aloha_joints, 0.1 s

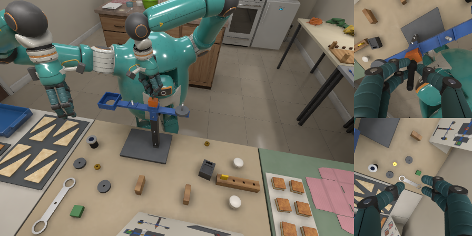R joints 110 102 -63 115 116 -105 44, 335 -352 429, 21 0 -98, 98 0 21, 30, tips 0 -24 145, 12 23 146, -12 23 147. L joints 146 29 -91 95 139 -83 116, 269 -83 381, 1 10 -99, -87 -49 -6, 6, tips 0 13 145, 12 -13 145, -12 -6 146. Torso joints 487. Base. Camera 796 -199 805, -63 27 -73, 35 93 4
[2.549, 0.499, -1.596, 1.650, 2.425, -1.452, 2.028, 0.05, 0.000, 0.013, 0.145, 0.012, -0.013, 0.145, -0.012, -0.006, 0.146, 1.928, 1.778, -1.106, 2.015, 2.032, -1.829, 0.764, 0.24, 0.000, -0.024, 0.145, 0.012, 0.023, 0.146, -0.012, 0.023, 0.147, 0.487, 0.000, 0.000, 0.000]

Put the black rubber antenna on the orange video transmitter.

[2.538, 0.521, -1.593, 1.687, 2.414, -1.410, 2.040, 0.00, 0.000, 0.008, 0.143, 0.012, -0.005, 0.142, -0.012, -0.005, 0.146, 1.928, 1.778, -1.106, 2.015, 2.032, -1.829, 0.764, 0.24, 0.000, -0.024, 0.145, 0.012, 0.023, 0.146, -0.012, 0.023, 0.147, 0.487, 0.000, 0.000, 0.000]
